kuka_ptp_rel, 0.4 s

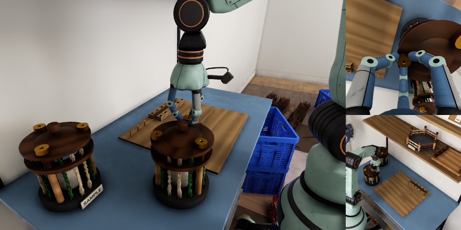R joints -21 -9 117 -5 62 -57, 314 114 992, 1 0 -100, 18 98 0, 20, tips 0 -17 146, 17 9 145, -15 9 146. Torso joints 154. Base. Camera 103 558 1258, 44 -77 -47, -87 -50 0

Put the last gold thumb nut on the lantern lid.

PTP_REL {A1 0.03, A2 0.01, A3 0.02, A4 0.07, A5 0.02, A6 47.74}
GRIP(5.3)
